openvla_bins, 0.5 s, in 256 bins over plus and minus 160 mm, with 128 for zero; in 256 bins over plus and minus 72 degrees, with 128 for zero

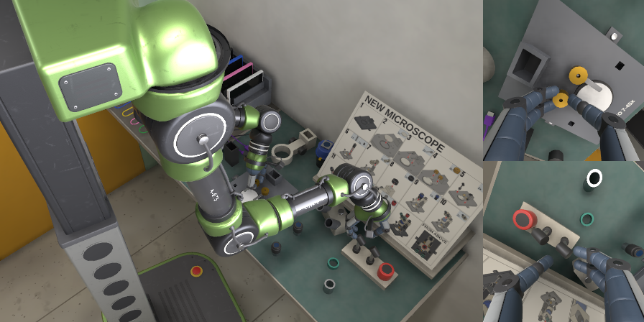R 338 198 1309, 1 63 78, -98 -14 12, 30, tips 0 -24 146, 12 23 147, -12 23 146. L 46 68 1517, 0 62 78, -38 73 -58, 13, tips 0 14 144, 12 -15 146, -12 -17 146. Base. Camera 1991, 0 -63 -78

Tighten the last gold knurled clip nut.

128 128 128 128 128 128 60 128 128 128 128 128 128 128 128 128 129 126 126 128 117 114 25 128 145 136 128 113 134 128 113 134 128 128 128
